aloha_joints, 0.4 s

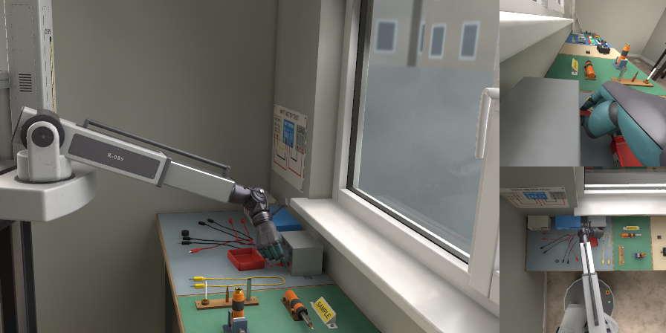R joints -27 70 204 -50 -72 145, 733 179 36, 51 -1 -86, -1 -100 1, 0, tips 8 52 116, 15 70 123, 6 33 71, -8 29 64, -17 31 57. Torso joints 690. Base. Camera 766 -1365 678, -10 97 -22, 99 11 4
[-0.473, 1.214, 0.204, -0.871, -1.256, 2.533, 0.00, 0.008, 0.052, 0.116, 0.015, 0.070, 0.123, 0.006, 0.033, 0.071, -0.008, 0.029, 0.064, -0.017, 0.031, 0.057, 0.690, 0.000, 0.000, 0.000]

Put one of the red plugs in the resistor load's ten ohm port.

[-0.472, 1.214, 0.206, -0.872, -1.247, 2.528, 0.00, 0.008, 0.051, 0.116, 0.015, 0.071, 0.123, 0.006, 0.034, 0.070, -0.008, 0.029, 0.063, -0.017, 0.031, 0.057, 0.690, 0.000, 0.000, 0.000]
